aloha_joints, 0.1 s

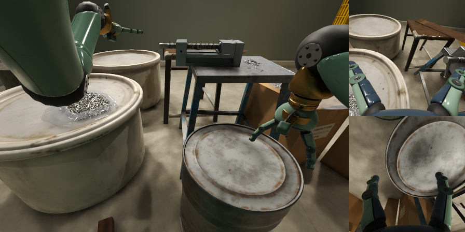R joints 56 -3 -56 90 28 -111 -28, 403 80 453, 0 0 -100, 0 100 0, 83, tips 0 -50 96, 0 49 97. L joints 26 41 52 79 43 -46 75, 423 647 608, 78 54 -32, 60 -80 9, 83, tips 0 74 78, 0 -72 81. Torso joints 14. Head 46 33. Camera 113 65 668, 58 60 -54, 72 -70 0
[0.458, 0.717, 0.906, 1.387, 0.756, -0.797, 1.317, 1.00, 0.000, 0.074, 0.078, 0.000, -0.072, 0.081, 0.986, -0.057, -0.980, 1.574, 0.494, -1.931, -0.480, 1.00, 0.000, -0.050, 0.096, 0.000, 0.049, 0.097, 0.014, 0.800, 0.570]

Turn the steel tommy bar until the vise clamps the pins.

[0.428, 0.700, 0.935, 1.442, 0.752, -0.824, 1.333, 1.00, 0.000, 0.074, 0.079, 0.000, -0.073, 0.080, 0.986, -0.057, -0.980, 1.574, 0.494, -1.931, -0.480, 1.00, 0.000, -0.049, 0.096, 0.000, 0.049, 0.097, 0.014, 0.801, 0.570]
